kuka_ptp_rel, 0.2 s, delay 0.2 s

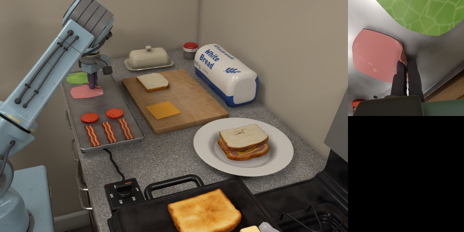R joints -29 53 51 85 -63 75 -61, 375 489 32, -2 0 -100, 79 61 -2, 3. Torso joints 525. Base. Camera 226 -695 626, 30 80 -52, 94 -35 1

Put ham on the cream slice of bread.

PTP_REL {A1 0.16, A2 -1.56, A3 0.44, A4 -0.52, A5 0.79, A6 1.84, A7 -1.45}
GRIP(5.3)
